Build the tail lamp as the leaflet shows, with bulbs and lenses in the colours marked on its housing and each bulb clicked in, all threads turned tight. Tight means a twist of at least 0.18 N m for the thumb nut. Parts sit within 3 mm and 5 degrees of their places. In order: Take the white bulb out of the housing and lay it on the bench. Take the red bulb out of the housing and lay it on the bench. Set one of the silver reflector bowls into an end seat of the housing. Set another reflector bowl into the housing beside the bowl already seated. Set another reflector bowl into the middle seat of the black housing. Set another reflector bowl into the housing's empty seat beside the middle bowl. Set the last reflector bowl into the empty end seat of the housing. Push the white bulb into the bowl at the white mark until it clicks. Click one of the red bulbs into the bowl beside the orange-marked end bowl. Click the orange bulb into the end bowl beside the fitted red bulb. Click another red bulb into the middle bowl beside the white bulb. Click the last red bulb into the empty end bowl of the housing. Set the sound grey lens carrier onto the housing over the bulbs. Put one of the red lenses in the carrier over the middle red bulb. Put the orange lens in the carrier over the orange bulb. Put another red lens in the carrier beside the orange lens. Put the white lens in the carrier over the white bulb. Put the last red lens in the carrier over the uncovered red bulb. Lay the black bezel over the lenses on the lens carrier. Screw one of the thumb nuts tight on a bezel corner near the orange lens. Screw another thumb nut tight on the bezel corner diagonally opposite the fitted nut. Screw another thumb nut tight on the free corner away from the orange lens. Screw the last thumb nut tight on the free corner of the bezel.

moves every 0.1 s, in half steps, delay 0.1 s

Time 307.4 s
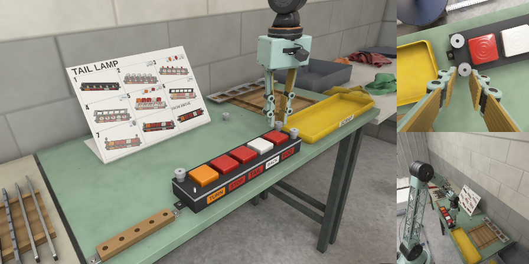C528 R554591439500600499404500471029e616411406

R518500441
R522500466
R512500513
R497500555
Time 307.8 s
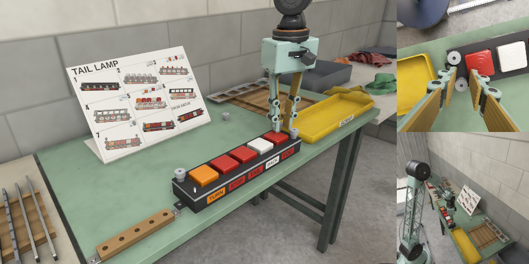C528 R558591431500600501404500471029e618409401

R484500562
R481500534
R489498488
R504500449
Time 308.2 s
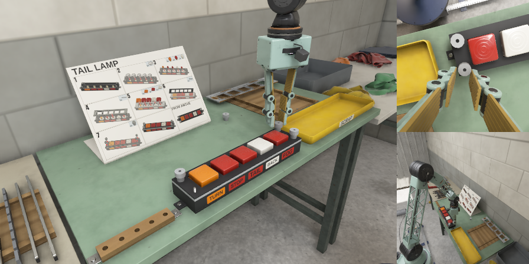C528 R554591440500600499404500471028e616411406

R518500441
R522500466
R513498510
R495498554
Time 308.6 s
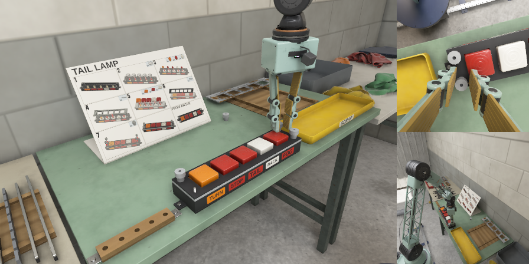C528 R557591432499600501404500471029e618409401

R484500562
R479500536
R489500488
R506500448
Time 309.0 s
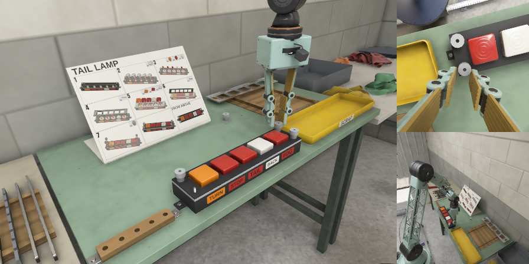C528 R554591440500600499404500471029e616411406

R520500440
R522500466
R512500513
R495500554
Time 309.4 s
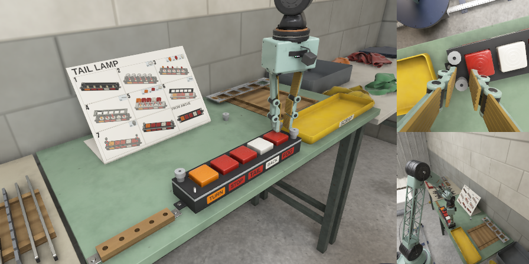C528 R557591432499600501404500471030e618409401

R484500562
R479500536
R483500508
hold
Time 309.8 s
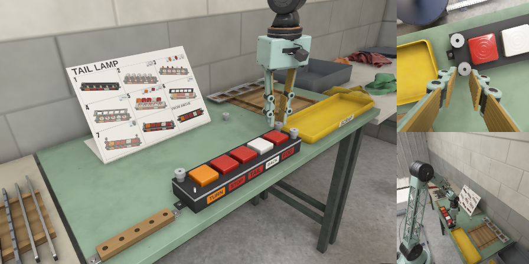C528 R554591440500600499404500471028e615411406

hold
hold
R506500465
R516500435
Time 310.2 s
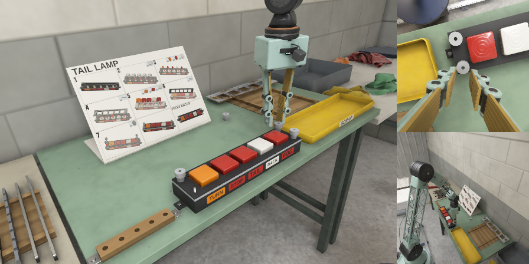C528 R554591440501600500404501471029e616411405

R522500443
R519500488
R505500536
R490500563
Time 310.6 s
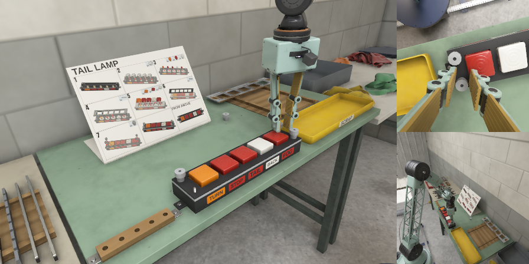C528 R557591433499600501404500471030e618410402

R481500552
R482500513
R496500465
R513500438
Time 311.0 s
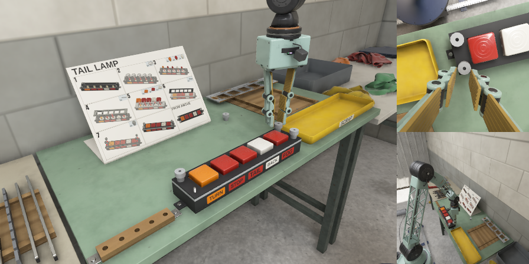C528 R554591439500600499404500471029e616411405

R521500449
R520500487
R504500535
R488500564
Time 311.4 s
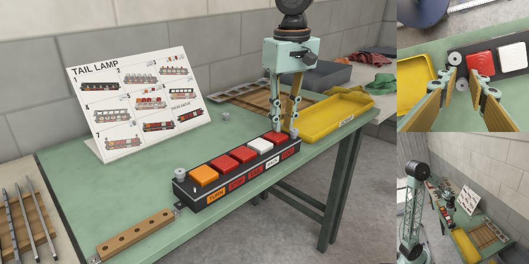C528 R557591433499600501404499471029e618410402

R481500552
R482500513
R496500468
R514500439
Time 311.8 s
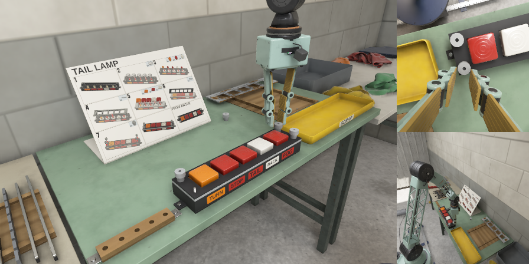C528 R554591439500600499404500471029e616411405

R523500447
R521500484
R504500535
R490500560
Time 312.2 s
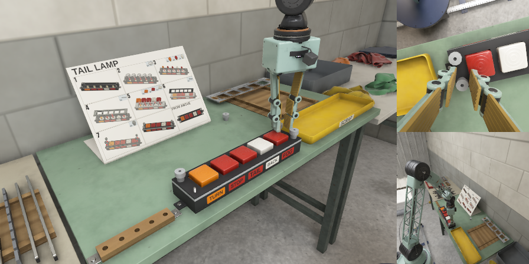C528 R557591432499600501404500471029e618410402

R492502536
R498502494
R504500479
hold
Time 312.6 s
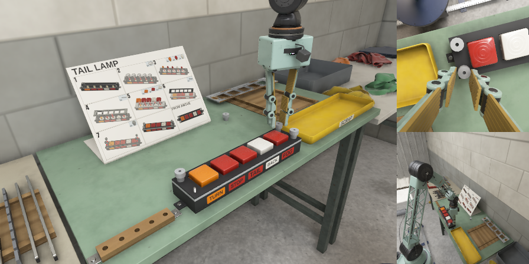C528 R556591436500600499404500471028e617410404

hold
R500500500
R500500500500500500491
hold
hold
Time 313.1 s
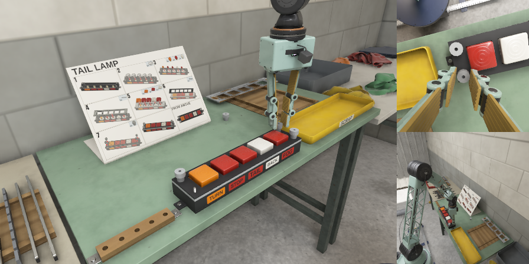C528 R556591436500600500404500471027e617410403

hold
hold
hold
R502500499500506500494
R502500499500534500500
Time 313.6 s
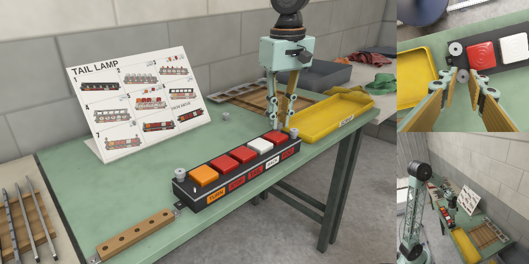C528 R556591436500600500404500472024e617410403

R502500499500566500500
R501500502499582498500
R501500502500584500500
R501500502500568500504
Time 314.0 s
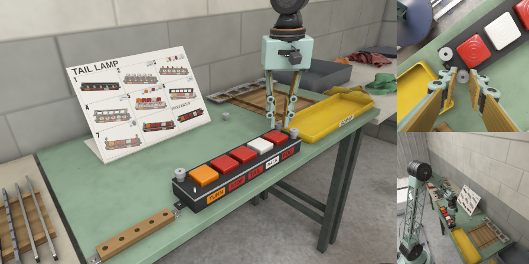C528 R556591436500600500402500522026e617410403

R503500500500542500500
R501500502500520500500
R502500499500508500500
hold
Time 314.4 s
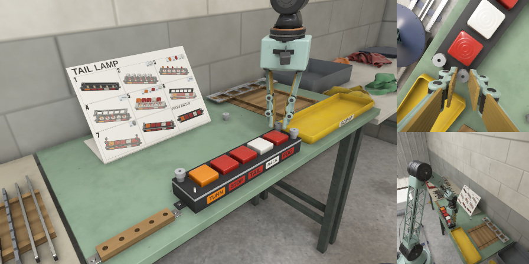C528 R556591436500600500409500541025e617410403

hold
R502500499498500501504
hold
hold
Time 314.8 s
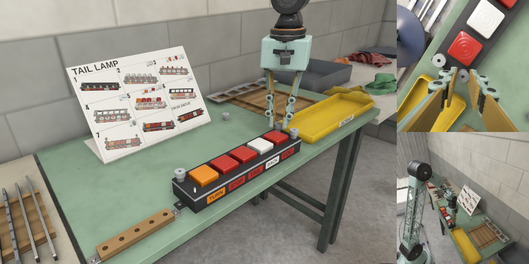C528 R556591436499600500409499541024e617410404

R502500499502518499500
R502500499500534497500
R502500499499530498500
R500500500498520501500
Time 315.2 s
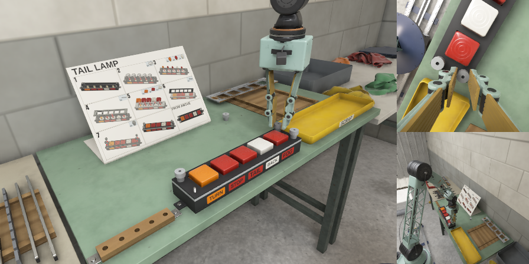C528 R556591435500600500416500555025e617410403

hold
hold
R503500500502502499510
R503500500502502499509
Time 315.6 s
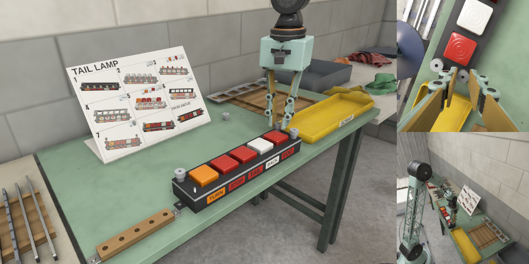C528 R556591435500600500418499557025e617410403

hold
hold
R498496501
R497474502
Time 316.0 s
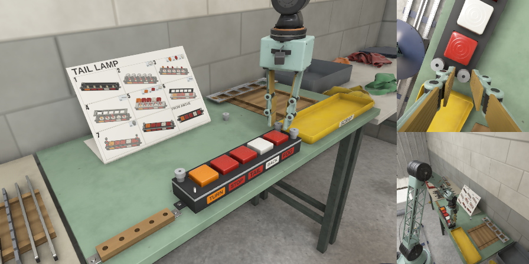C528 R556590436500600501418500558034e617410403

R495452506500498500500
R482446526500492500500
R461458552499486498505
R446476571499480498500
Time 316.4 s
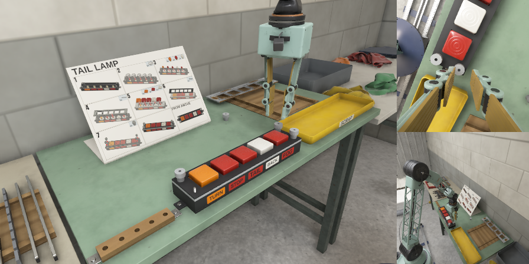C528 R552581441500600501415499553034e622408402

R439490579500476500507
R437500585500476500500
R435502587501476502503
R437502585503474500500
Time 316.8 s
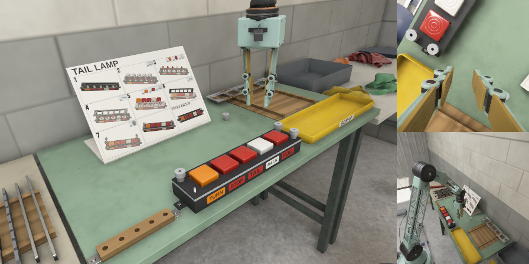C528 R538579460501600499407501536044e612414413

R437502583504474502500
R437510585504476502500
R438522584502476503504
R444544575502478503500
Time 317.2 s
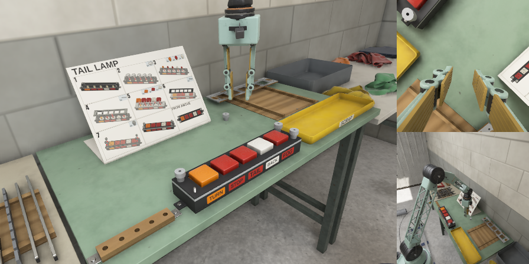C528 R526581475501600498402501521048e601422424

R454562562504482502500
R470568540505488504500
R483560518
R497536502
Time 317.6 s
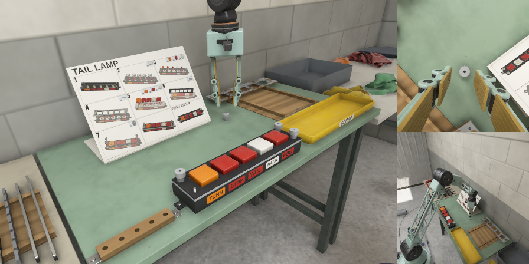C528 R519593484501600499401501512048e591432433

hold
R500500500
hold
hold
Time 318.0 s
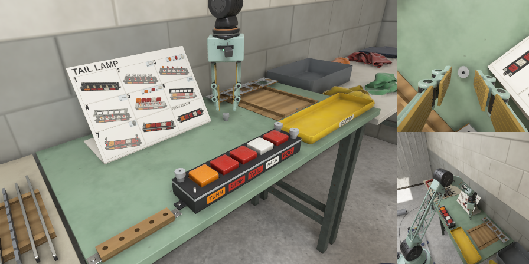C528 R519595484500600500401500512048e591432433

hold
R499516498500500500494
R499530498
R497538500
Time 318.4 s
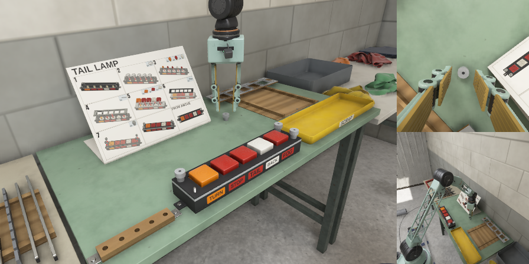C528 R519598484500600500401500512042e589433433

R500528500
R500516500
hold
hold
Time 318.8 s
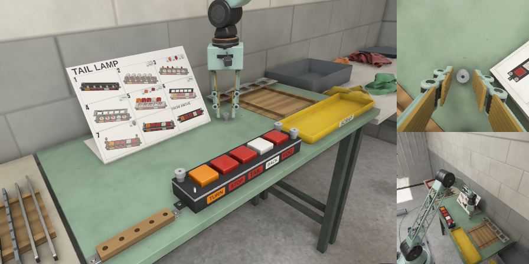C528 R519602484500600500401500512042e588435435

R500500500500500500478
hold
hold
hold
hold
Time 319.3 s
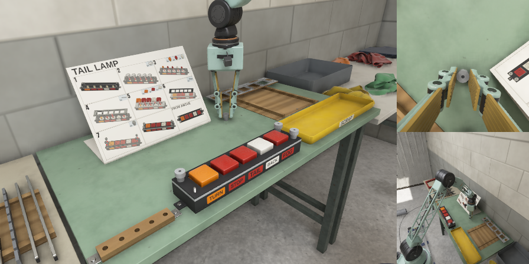C528 R519602484500600500401500512025e588435435

hold
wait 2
R500474500
R499446496
R498422484500498500500
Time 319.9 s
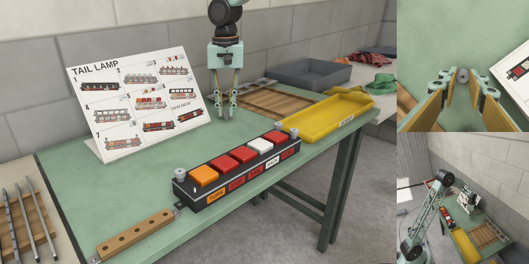C528 R519597484500600500401500512025e590432433

R493420475500496500500
R489426456499494498500
R485438436499492498500
R479456416499490498500
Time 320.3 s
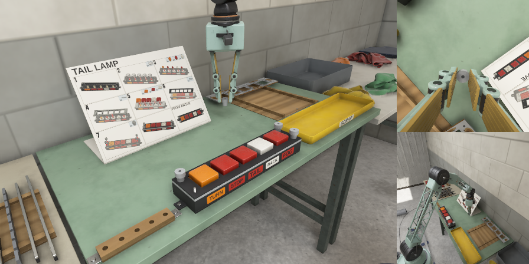C528 R517582475499600501400499508025e596425423

R476472405499488498500
R473490398497486500500
R474498392497486500500
R474500392496486501500
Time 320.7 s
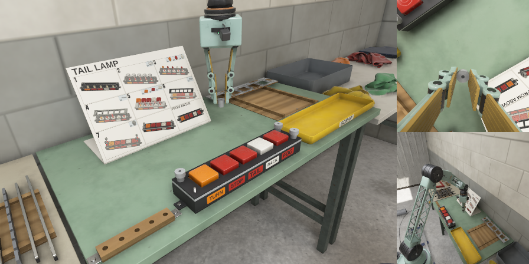C528 R512578454500600502400500499025e596421412

R475500391496486501500
R474502392496486501500
R472502391496486501500
R472502391497486500500
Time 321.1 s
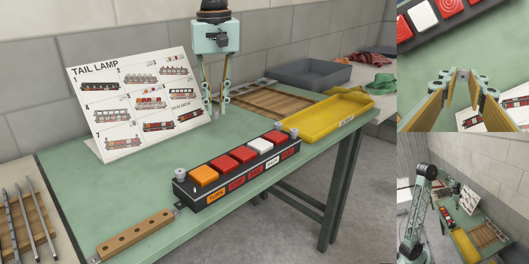C528 R507578431500600502401500488025e594420401

R474502392496488501500
R472502393496488501500
R472500393496486501500
R472502393496486501500
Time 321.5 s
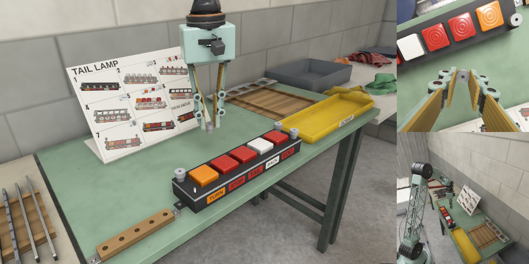C528 R501578409500600502402500479025e592420390

R474502392496486501500
R472502391496486501500
R474502392497486500500
R473510395497486500500
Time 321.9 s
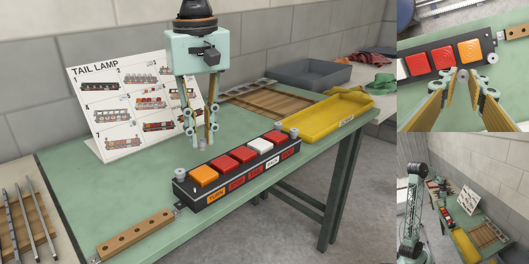C528 R496578387500600502405501469025e589421380

R474520399496488501500
R480536424496490501500
R488544454
R494534482
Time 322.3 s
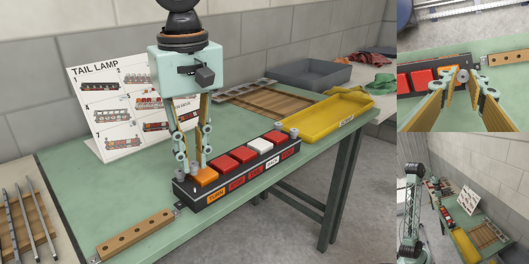C528 R492584371501600502407501463025e583424372

hold
R501500502
hold
R502502499
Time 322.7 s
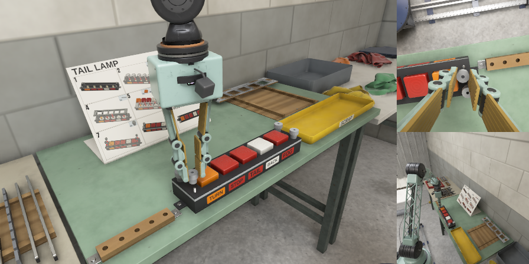C528 R492586370500600500407500463025e582425373

R504504489
R507506482
R506506485
R502506493
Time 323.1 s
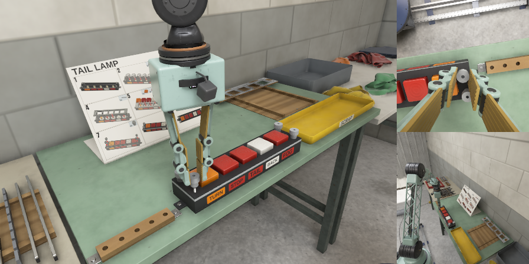C528 R493587367500600501407500463025e582425371

R500506500
R498508501
R500508500
R500508500
